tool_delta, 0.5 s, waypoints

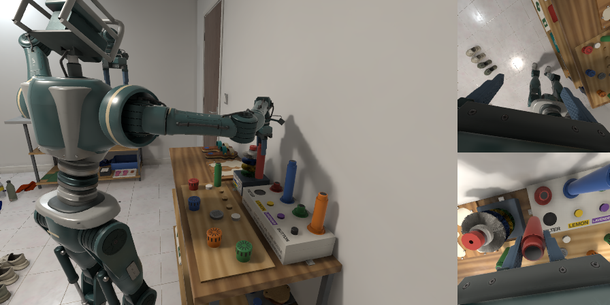R 163 326 1000, 6 100 2, 28 0 -96, 38. L -524 80 1142, 0 100 0, 90 0 -44, 110. Base. Camera 583, 2 32 95, 100 -5 0

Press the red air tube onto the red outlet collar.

R570547504500501500488 L500500500 B500500500
